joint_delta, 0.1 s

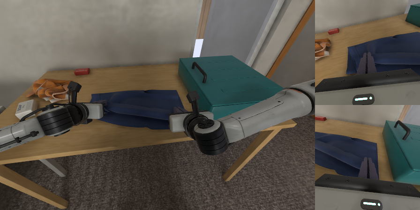R joints 94 48 -115 138 -165 87 -72, 507 -197 814, 86 -9 -50, -11 -99 -1, 4. L joints 76 43 -89 108 22 -52 72, 638 108 810, 83 -25 -50, -28 -96 1, 3. Torso joints 206. Base. Head -14 41. Camera 152 -21 1183, 73 -19 -66, -25 -97 0

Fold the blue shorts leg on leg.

R561474430504515492552497 L501506499504502506496497 T496
